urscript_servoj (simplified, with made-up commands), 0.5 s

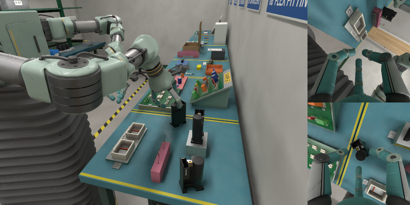R joints 80 27 -84 96 -142 85 -11, 606 -63 105, 40 21 -89, -46 -80 -39, 60, tips 0 -38 146, 33 19 147, -33 19 147. L joints 90 39 -115 126 -125 16 69, 392 -28 122, 7 -83 -55, 85 -24 47, 20, tips 0 18 146, 15 -9 147, -15 -9 146. Torso joints 344. Camera 515 -701 438, 2 89 -46, 100 -6 -5
right: servoj([1.3940, 0.4778, -1.4652, 1.6705, -2.4737, 1.4871, -0.1999])
right: rq_move(148)
right: set_thumb([0.000, -0.038, 0.146])
right: set_index([0.033, 0.019, 0.147])
right: set_middle([-0.033, 0.019, 0.147])
left: servoj([1.5762, 0.6826, -2.0128, 2.2004, -2.1764, 0.2755, 1.2088])
left: rq_move(220)
left: set_thumb([0.000, 0.018, 0.146])
left: set_index([0.015, -0.009, 0.147])
left: set_middle([-0.015, -0.009, 0.146])
set_torso([0.344])

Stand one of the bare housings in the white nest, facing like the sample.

right: servoj([1.3268, 0.4241, -1.4784, 1.5567, -2.5082, 1.4079, -0.2032])
right: rq_move(147)
right: set_middle([-0.033, 0.019, 0.146])
left: servoj([1.5758, 0.6832, -2.0121, 2.2012, -2.1777, 0.2765, 1.2090])
left: rq_move(219)
left: set_thumb([0.000, 0.017, 0.146])
